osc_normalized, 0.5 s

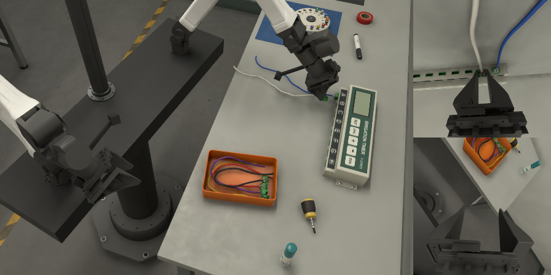R 258 -228 133, 60 28 -75, 75 -52 41, 75. L 562 364 44, 66 15 -74, -21 98 0, 19. Camera 663 -585 966, -29 53 -80, 86 50 2

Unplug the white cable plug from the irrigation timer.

[0.000, 0.000, 0.000, 0.000, 0.000, 0.000, -1.00, 0.022, -0.029, 0.616, 0.014, -0.193, -0.073, 0.76]
